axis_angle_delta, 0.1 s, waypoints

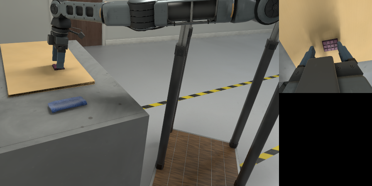R 378 -760 47, 10 -11 -99, -71 -71 1, 77. Camera 1194 -195 444, -85 -19 -49, -27 96 9

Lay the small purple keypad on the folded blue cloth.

position: -1.2 -1.0 0.1; rotation: -0.72 -0.69 0.04 5.9
